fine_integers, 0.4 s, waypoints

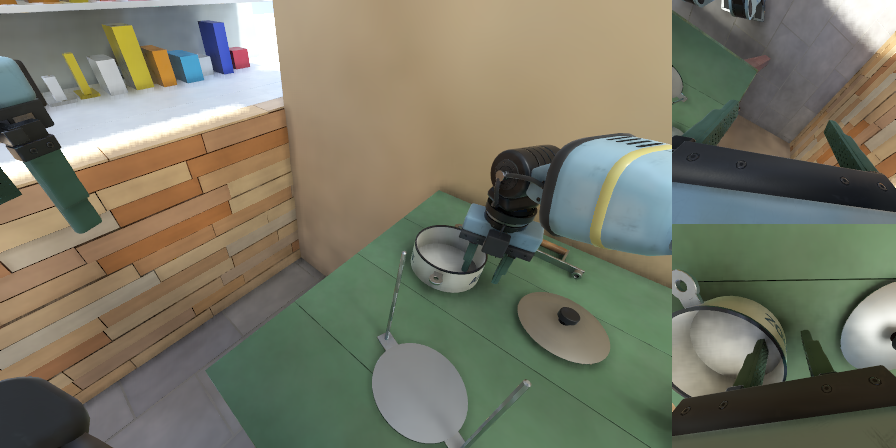R 665 -83 32, 0 0 -100, -18 -98 0, 43. L 327 376 288, 0 0 -100, 0 100 0, 110. Base. Head 22 40. Camera 221 32 448, 71 29 -64, 37 -93 0
66457,-8267,3205,31264,-2783,8,4301,32702,37649,28784,3,-31414,4,11000,0,0,0,3830,6905

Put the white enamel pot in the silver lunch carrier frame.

66459,-8308,3012,31250,-2793,40,301,32688,37649,28789,3,-31415,2,11000,-17,-1,-1,3830,6905
